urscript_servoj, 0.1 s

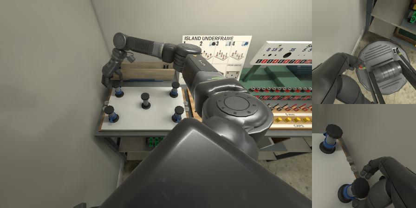R joints 72 45 -72 68 109 -72 -64, 539 -240 943, 0 1 -100, 16 99 1, 54, tips 15 12 125, 24 81 125, 6 81 126, -10 40 66, -22 40 59. L joints -35 10 -4 140 22 -102 28, 101 145 789, -61 -35 -71, -75 -2 66, 96, tips 15 12 123, 21 -106 124, 4 -106 125, -13 -107 122, -28 -104 102. Torso joints 336. Base. Head -46 54. Camera 48 -54 1417, 40 -42 -81, -72 -69 1
servoj([1.2603, 0.7786, -1.2497, 1.1938, 1.9060, -1.2539, -1.1245]) # right
rq_move(111) # right
set_thumb([0.015, 0.012, 0.125]) # right
set_index([0.024, 0.081, 0.125]) # right
set_middle([0.006, 0.081, 0.126]) # right
set_ring([-0.010, 0.040, 0.066]) # right
set_little([-0.022, 0.040, 0.059]) # right
servoj([-0.6044, 0.1786, -0.0716, 2.4392, 0.3863, -1.7763, 0.4967]) # left
rq_move(0) # left
set_thumb([0.015, 0.012, 0.123]) # left
set_index([0.021, -0.106, 0.124]) # left
set_middle([0.004, -0.106, 0.125]) # left
set_ring([-0.013, -0.107, 0.122]) # left
set_little([-0.028, -0.104, 0.102]) # left
set_torso([0.336])
set_base([0.000, 0.000, 0.0000])
set_head([-0.8032, 0.9419])

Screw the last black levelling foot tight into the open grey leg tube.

servoj([1.2637, 0.7666, -1.2466, 1.1707, 1.9123, -1.2829, -1.1665]) # right
set_little([-0.021, 0.039, 0.059]) # right
set_head([-0.8007, 0.9393])
